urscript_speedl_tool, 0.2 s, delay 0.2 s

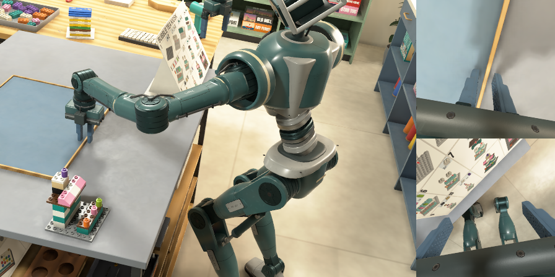R 119 730 1771, 0 100 0, 67 0 74, 110. L -272 958 1323, 0 100 0, 98 0 -19, 22. Base. Camera 979, 7 57 82, 99 -13 0

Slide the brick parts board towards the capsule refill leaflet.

speedl(in_tool([0.000, 0.000, 0.000, 0.00, 0.00, 0.00]), a=5) # right
rq_move(0) # right
speedl(in_tool([-0.001, 0.001, -0.086, -0.01, 0.00, 0.03]), a=5) # left
rq_move(205) # left
set_base([0.000, 0.000, 0.00])
